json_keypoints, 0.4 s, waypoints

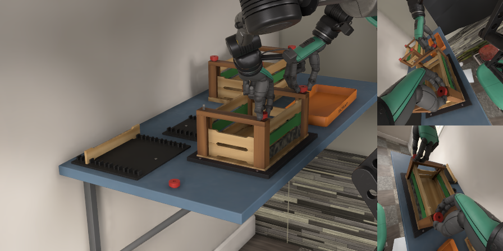R 352 -127 157, -2 0 -100, 75 66 -2, 18, tips 15 30 124, 24 63 125, 5 63 125, -9 40 58, -21 41 53. L 354 124 158, 1 1 -100, -16 99 1, 19, tips 16 -30 124, 24 -64 125, 5 -64 124, -10 -41 58, -21 -41 53. Base. Camera -284 1435 667, 51 -79 -35, -84 -54 -3
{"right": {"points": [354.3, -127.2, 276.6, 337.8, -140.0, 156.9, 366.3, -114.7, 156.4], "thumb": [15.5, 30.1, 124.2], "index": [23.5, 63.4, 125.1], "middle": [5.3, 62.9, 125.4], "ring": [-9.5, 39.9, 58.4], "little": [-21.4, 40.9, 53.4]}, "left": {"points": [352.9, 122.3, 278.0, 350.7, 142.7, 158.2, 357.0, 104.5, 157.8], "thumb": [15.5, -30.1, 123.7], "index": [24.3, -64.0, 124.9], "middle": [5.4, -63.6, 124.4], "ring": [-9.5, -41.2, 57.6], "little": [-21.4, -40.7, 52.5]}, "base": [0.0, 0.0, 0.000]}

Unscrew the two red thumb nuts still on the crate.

{"right": {"points": [353.8, -126.9, 276.4, 347.3, -137.3, 156.4, 356.6, -116.0, 156.3], "thumb": [17.0, 52.0, 116.7], "index": [21.9, 53.5, 122.1], "middle": [5.5, 51.0, 120.4], "ring": [-10.4, 41.6, 56.6], "little": [-21.4, 41.8, 51.2]}, "left": {"points": [353.2, 122.0, 277.9, 346.4, 133.5, 158.0, 360.5, 112.9, 157.8], "thumb": [17.1, -50.6, 116.4], "index": [22.5, -53.8, 121.8], "middle": [5.3, -54.9, 121.1], "ring": [-9.6, -41.7, 56.7], "little": [-21.3, -41.2, 51.6]}}
